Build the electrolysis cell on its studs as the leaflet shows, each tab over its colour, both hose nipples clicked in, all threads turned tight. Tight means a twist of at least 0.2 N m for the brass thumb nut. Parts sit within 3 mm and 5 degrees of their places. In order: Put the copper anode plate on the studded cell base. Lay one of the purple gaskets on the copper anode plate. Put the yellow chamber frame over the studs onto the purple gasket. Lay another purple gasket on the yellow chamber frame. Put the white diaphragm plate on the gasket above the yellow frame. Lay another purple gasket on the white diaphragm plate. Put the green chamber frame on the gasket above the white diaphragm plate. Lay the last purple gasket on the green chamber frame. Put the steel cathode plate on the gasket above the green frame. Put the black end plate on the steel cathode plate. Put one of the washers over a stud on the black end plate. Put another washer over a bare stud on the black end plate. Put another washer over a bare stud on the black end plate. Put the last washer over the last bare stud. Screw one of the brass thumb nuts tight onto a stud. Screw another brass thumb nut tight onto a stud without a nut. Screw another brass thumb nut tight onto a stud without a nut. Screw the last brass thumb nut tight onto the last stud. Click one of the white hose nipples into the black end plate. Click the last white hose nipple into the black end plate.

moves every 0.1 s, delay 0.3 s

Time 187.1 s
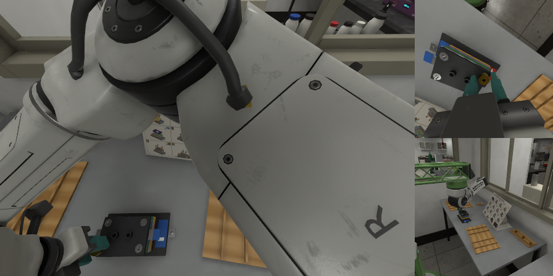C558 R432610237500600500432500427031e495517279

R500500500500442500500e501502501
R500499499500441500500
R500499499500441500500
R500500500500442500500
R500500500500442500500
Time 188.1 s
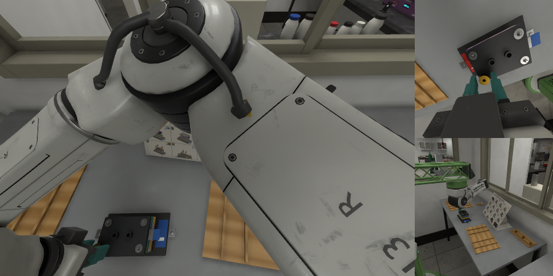C558 R432610237500600500599500486031e496522280

R501500500500442499500
R500499500500442499500
R500499500500446500500
R500500500500466500500
R500500499500488500500
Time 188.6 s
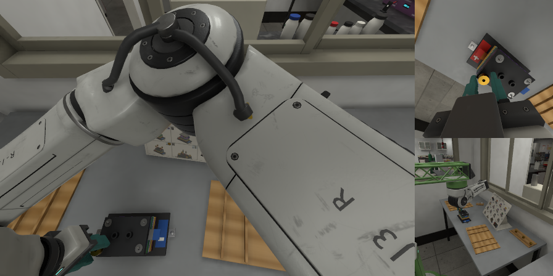C558 R433610237500600500558500581031e497524281

R500500499500498500500
hold
hold
R500500500500500500469
hold
hold
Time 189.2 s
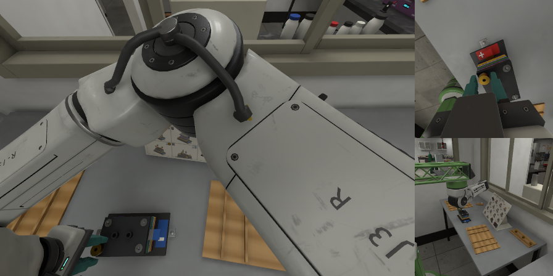C558 R433610237500600500520500598031e497525281

hold
R500499500
hold
R500499500500504500500
R500499500500524500500
R500499500500546500500
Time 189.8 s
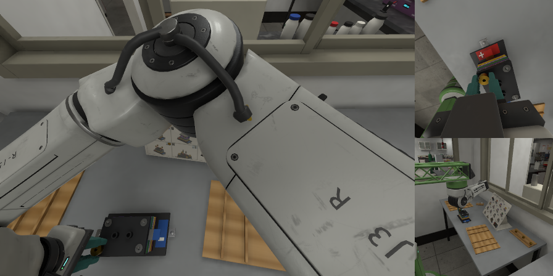C558 R432610237500600500520500598024e497525281

R500499500500556500500
R500499500500558500500e499493499
R500499500500558500500
R500499500500558500500
R500499500500558500500
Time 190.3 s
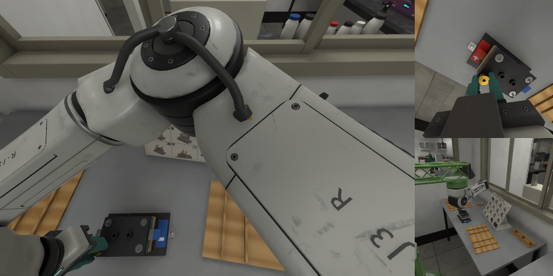C558 R432610237500600500577500564024e497524281

R500499500500558500500
R500499500500558500500
R500499500500558500500
R500499500500558500500
R500499500500558500500
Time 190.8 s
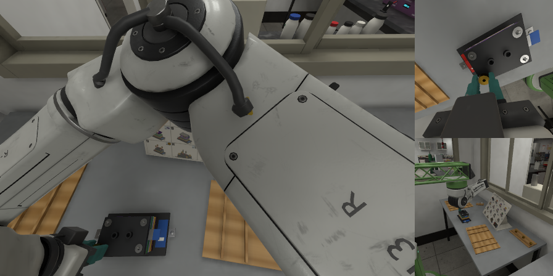C558 R432610237500600500592500462024e496522280

R500499500500558500500
R500499500500558500500
R500499500500558500500
R500499500500558500500
R500499500500558500500
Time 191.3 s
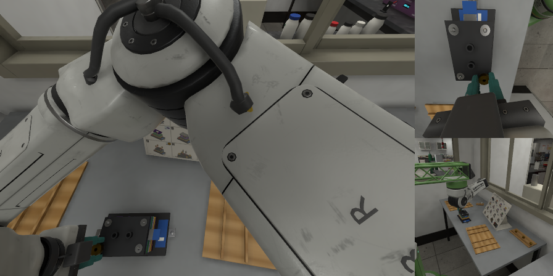C558 R432610237500600500510500400024e496520280

R500499500500558500500e497492497
R500499500500558500500
R500499500500558500500
R500499500500558500500
R500499500500558500500
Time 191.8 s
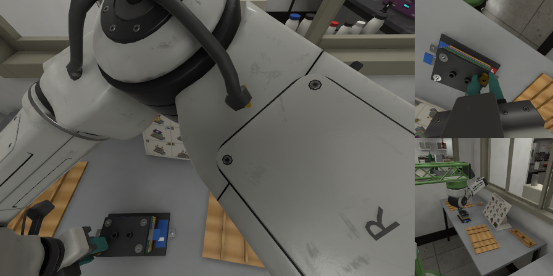C558 R432610237500600500417500445024e495517279

R500499500500558500500
R500499500500554500500
R500499500500534500500
hold
R500499500500502500500
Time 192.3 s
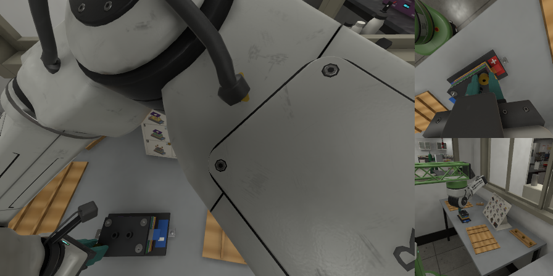C558 R432610237500600500412500547024e494514278

hold
hold
R500499500500500500510
R500499500500500500507
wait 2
R500500500500496500500
R500500500500476500500
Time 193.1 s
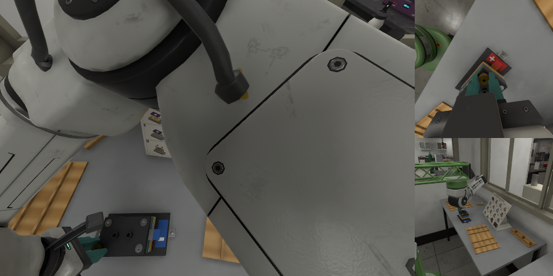C558 R432610237500600500423500564024e493513277

R501500500500454500500
R501500500500444500500
R500500499500442500500
R500500499500441500500
R500499500500441500500
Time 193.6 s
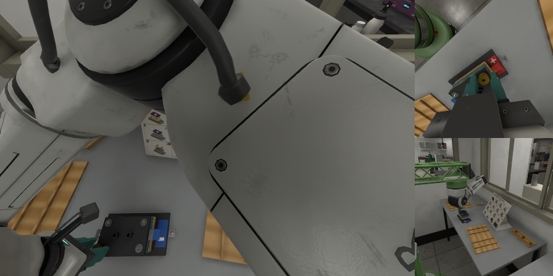C558 R432610237500600500406500534031e494514278

R500499500500442500500
R500500500500442500500
R500500500500442500500
R500500500500442500500
R500500500500442500500
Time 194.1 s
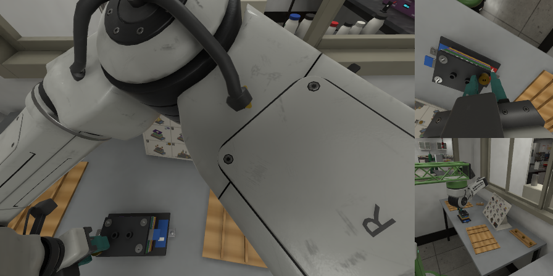C558 R432610237500600500427500432031e495518279

R500500500500441500500
R500499500500441500500
R500499500500442500500e500500500
R501500499500442500500
R500500499500442500500
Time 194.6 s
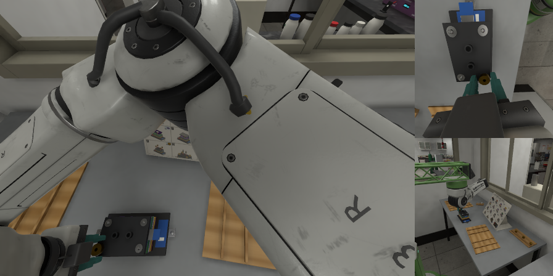C558 R432610237500600500526500404031e496521280

R500500500500442500500
R500500500500442500500
R500499500500441500500
R500499500500441500500
R500500500500442500500
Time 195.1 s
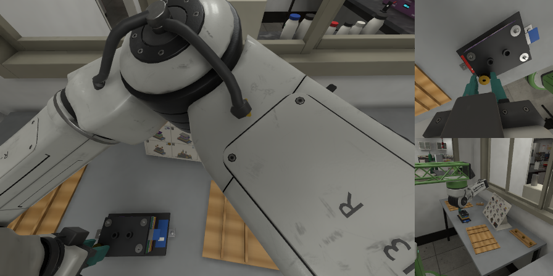C558 R432610237500600500598500478031e496522280

R501500500500442500500
R500499500500442500500
R500499500500446500500
R500500500500466500500
R500500500501487500500
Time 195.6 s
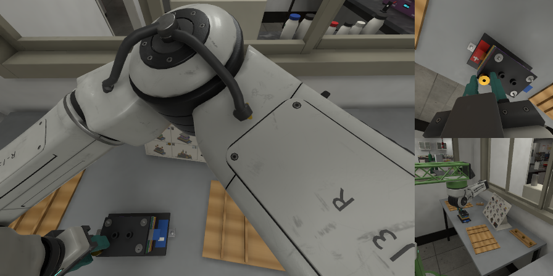C558 R432610237500600500564500577031e497524281

hold
hold
R501500500500501500469
hold
hold
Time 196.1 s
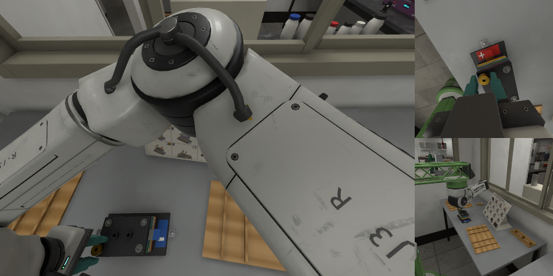C558 R432610237500600500516500599031e497525281

hold
hold
hold
R500499500500504500500
R500499500500524500500
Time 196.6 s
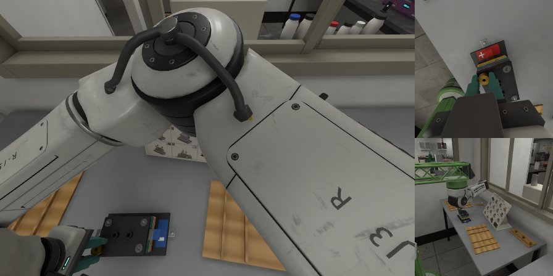C558 R433610237500600500517500599024e497525281

R500499500500545500500
R500499500500556500500
R500499500499558500500
R500499500499558500500e499495499
R500499500500558500500
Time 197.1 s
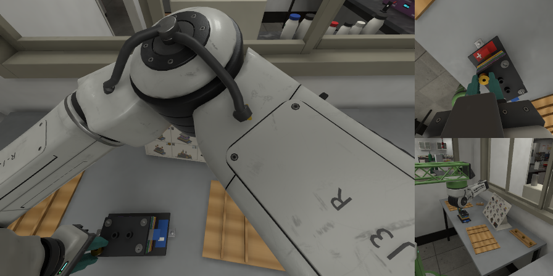C558 R433610237500600501550500587024e497524281

R500499500500558500500
R500499500500558500500
R500499500501558500500
R500499500501558500500
R500499500500558500500
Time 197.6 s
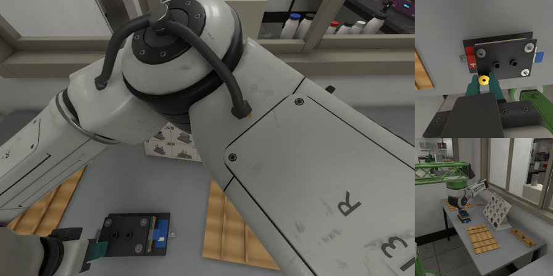C558 R432610237500600500600500497024e496522280

R500499500500558500500
R500499500500558500500
R500499500500558500500
R500499500500558500500
R500499500500558500500
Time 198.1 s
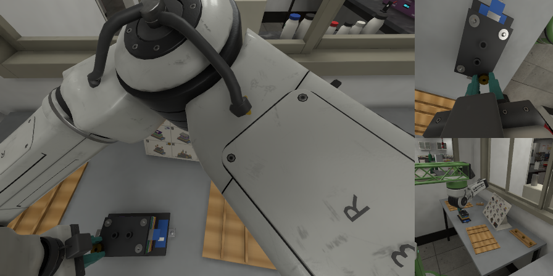C558 R432610237500600500544500410024e496521280

R500499500500558500500
R500499500500558500500
R500499500500558500500
R500499500500558500500e496492496
R500499499500558500500
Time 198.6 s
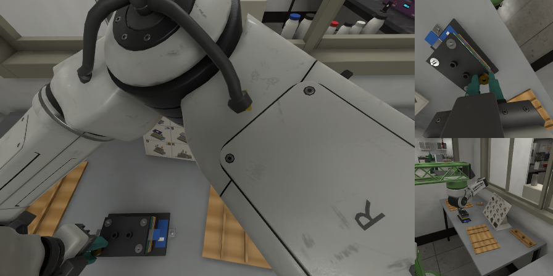C558 R432610237500600500441500419024e495519279

R500499499500558500500
R500499499500558500500
R500499499500554500500
R500499500500534500500
hold
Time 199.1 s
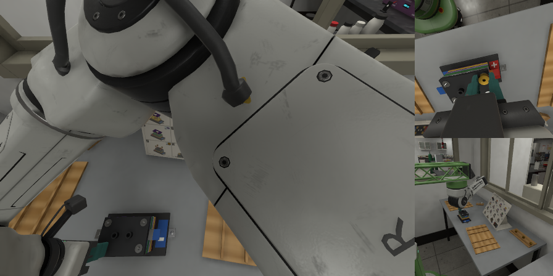C558 R432610237500600500401500514024e494515278

R500499500500502500500
hold
hold
R500499499500500500510
R500499499500500500507
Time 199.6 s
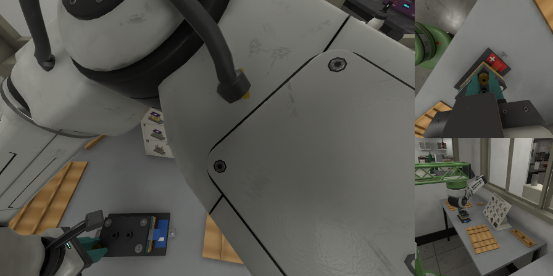C558 R433610237500600500421500561024e494513277

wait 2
R500500501500496500500
R500500501500476500500
R500500500500454500500
R500500499500444500500
R500500500500442500500
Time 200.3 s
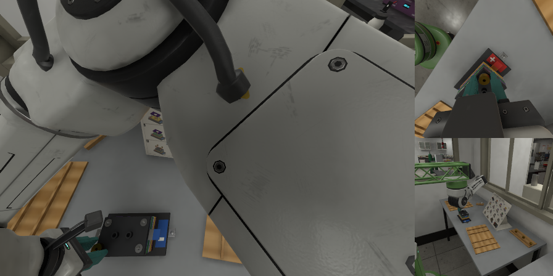C558 R432610237500600500420500560031e494513277

R500500500500441500500
R500500500500441500500
R501500500500442500500
R501499500500442500500
R500499500500442500500
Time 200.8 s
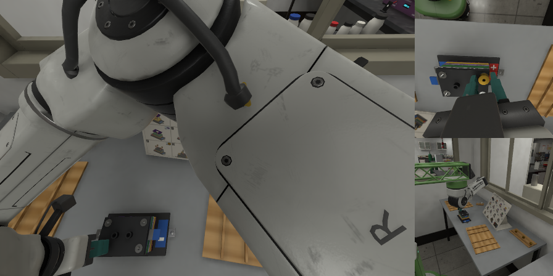C558 R432610237500600500406500466031e495517279

R500500500500442500500
R500500500500442500500
R500500499500442500500
R500500500500441500500
R500500500500441500500e500500500
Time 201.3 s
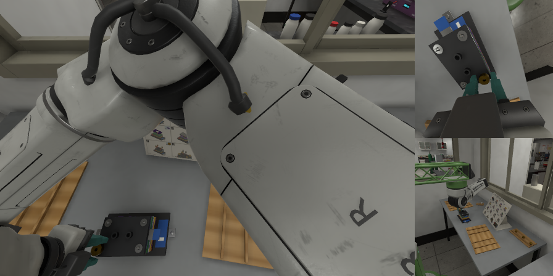C558 R433610237500600500486500401031e496520280

R500499500500442500500
R500499499500442500500
R500500500500442500500
R500500500500442500500
R500500500500442500500
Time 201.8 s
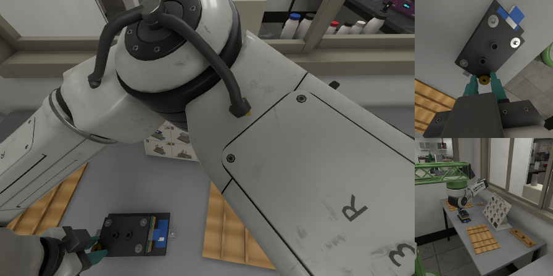C558 R432610237500600500582500442031e496521280

R500500500500441500500
R500499500500441500500
R500499500500442499500
R501500500500442499500
R500500500500446500500
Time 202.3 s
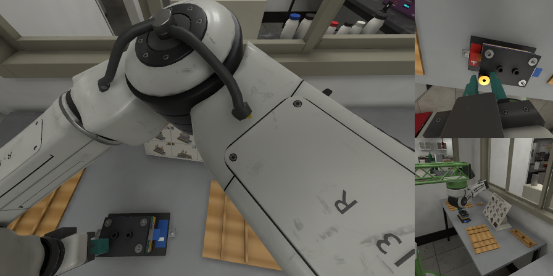C558 R432610237500600500589500546031e497523281

R500500500500466500500
R500500499500488500500
R500500499500498500500
R500499500
hold
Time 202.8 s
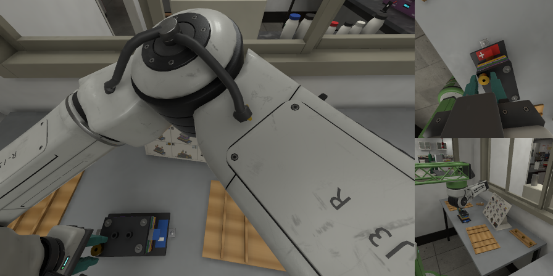C558 R432610237500600500515500599031e497525281

R500499500500500500469
R500500500
hold
hold
hold
hold
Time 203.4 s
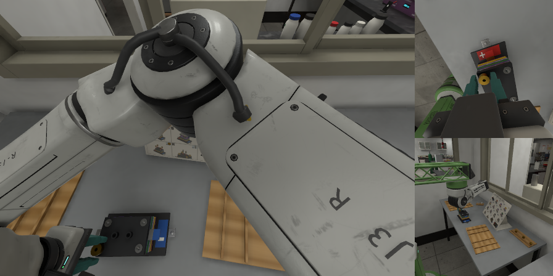C558 R432610237500600500513500599029e497525281

R500500500500504500500
R500500500500525500500
R500500500500547500500
R500500500500556500500
R500500500500558500500
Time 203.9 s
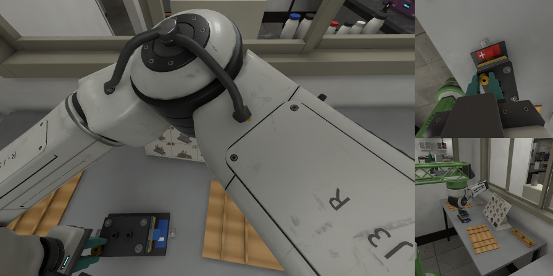C558 R432610237500600500520500598023e497525281

R500500500500559500500
R500500500500559500500e499493499
R500500500500559500500
R500500500500559500500
R500500500500559500500
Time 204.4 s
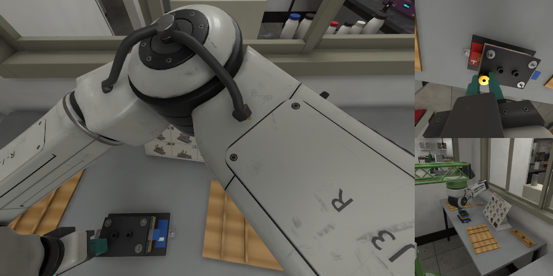C558 R432610237500600500595500531023e497524281

R500500500500559500500
R500500500500559500500
R500500500500559500500
R500500500500559500500
R500500500500559500500
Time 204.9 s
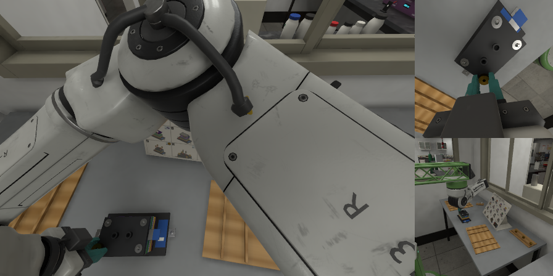C558 R432610237500600500572500430023e496521280

R500500500500559500500
R500500500500559500500
R500500500500559500500
R500500500500559500500
R500500500500560500500
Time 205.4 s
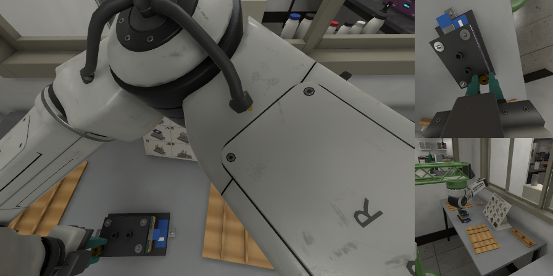C558 R433610237500600500471500404023e496519280

R500500500500560500500
R500500500500559500500
R500500500500555500500
R500500500500536500500
R500499500500514500500
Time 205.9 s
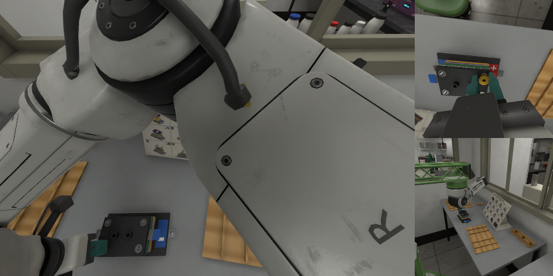C558 R432610237500600500402500482024e495517279

hold
hold
R500499500500501500510
R500499500500501500509
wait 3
R500500500500500500500
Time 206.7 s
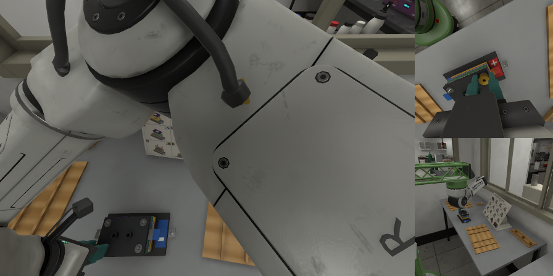C558 R432610237500600500403500524023e494515278

R501498500
R503488500
R506479502500499500500
R517481507500495500500
R529488512500491500500
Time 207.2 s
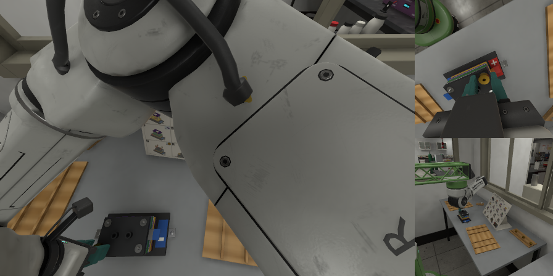C558 R433609237500600500403500524032e494515278

R539495516500486500500
R544499518500482500500e538490517
R548501519500481499500e541490516
R549501520500481499500e545491515
R549502520499481500500e548493513
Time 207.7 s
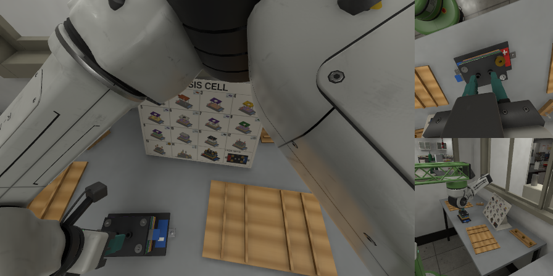C558 R447603243499600500400499507032e506508284

R548503520500481500500
R548503519500481499500
R548504519500481499500
R548505520500481500500
R548506520500481500500e555504500
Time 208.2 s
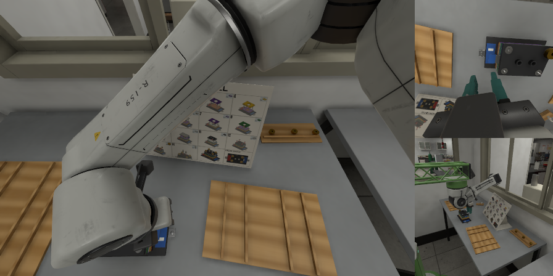C558 R473604253499600500404499471032e531503291

R548506519500481499500e561510499
R548506519500481499500
R548506520500481500500
R548506520500480500500e556501483
R548506519500480500500e558506480
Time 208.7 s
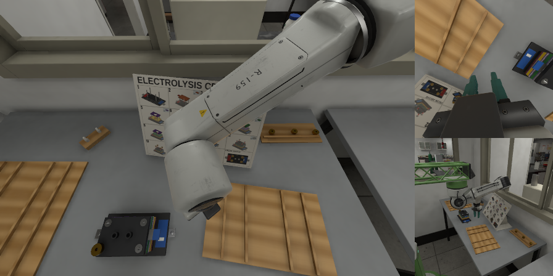C558 R499607264500600500420500440032e560504292

R547506519500481500500e552503477
R548506520500481499500e546498475
R548506520500481499500e548506471
R547506521500480500500e545508469
R546506524500480500500e538503470
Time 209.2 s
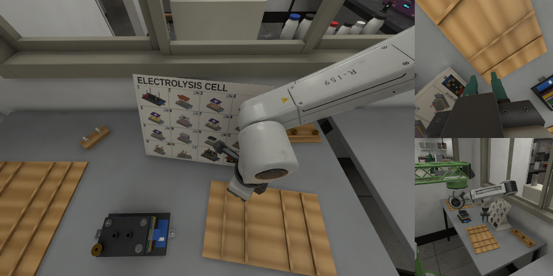C558 R525611274500600500447500415032e590505282

R543506528501481500500e527499475
R541506531500481500500e522501479
R538506534500480500500
R537506536500480500500
R535506538501480500500
